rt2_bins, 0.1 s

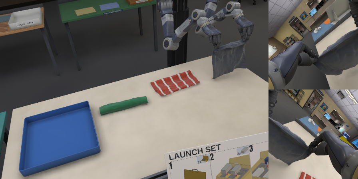R 604 -101 239, 38 1 -93, 92 11 37, 0, tips 14 40 125, 24 49 125, 7 51 125, -10 43 56, -22 41 51. L 601 104 240, 38 0 -93, -92 7 -37, 0, tips 16 -39 126, 25 -50 126, 7 -52 126, -10 -43 56, -22 -42 51. Base. Camera 1662 -906 916, -77 19 -60, 31 95 -10

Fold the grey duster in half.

0 128 128 128 128 128 128 255 128 128 128 128 128 128 128 128 128 128 128 128 128 128 128 128 128 128 128 128 128 255 128 128 128 128 128 128 128 128 128 128 128 128 128 128 128 128 128 128
